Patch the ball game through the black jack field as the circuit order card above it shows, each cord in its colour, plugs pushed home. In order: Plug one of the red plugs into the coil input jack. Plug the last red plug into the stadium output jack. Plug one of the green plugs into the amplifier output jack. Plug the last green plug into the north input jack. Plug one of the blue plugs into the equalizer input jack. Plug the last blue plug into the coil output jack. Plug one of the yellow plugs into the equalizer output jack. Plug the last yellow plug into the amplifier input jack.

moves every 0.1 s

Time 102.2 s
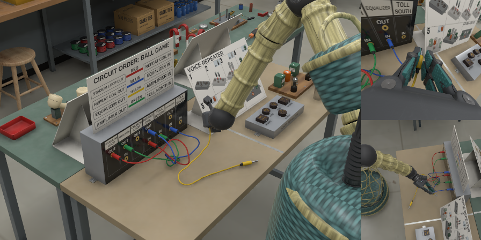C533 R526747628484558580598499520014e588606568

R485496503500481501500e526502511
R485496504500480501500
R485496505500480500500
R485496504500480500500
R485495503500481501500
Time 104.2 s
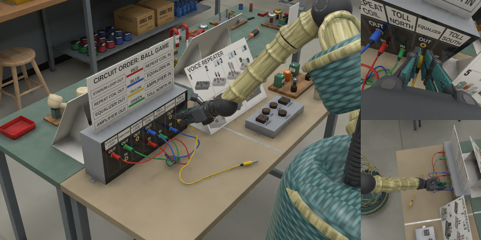C533 R503751638436558552563500578014e611623586

R494500505
R495499504500499500500
R496499503
R496500503
R496500503
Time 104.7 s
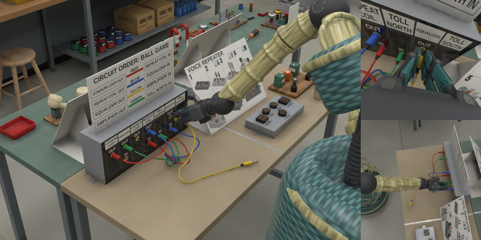C533 R501751640436558551562500578014e610625587

R496500502
R498500501
hold
hold
R497500502503500504500
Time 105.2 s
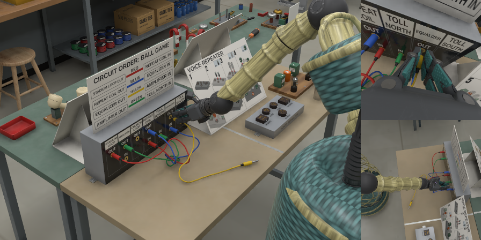C533 R499751641436557551562500578014e609625587

R494500505506500508500
R492499507508500509500e515527515
R491499508507500509500e509524512
R489498508505500506500e502518508
R486499510
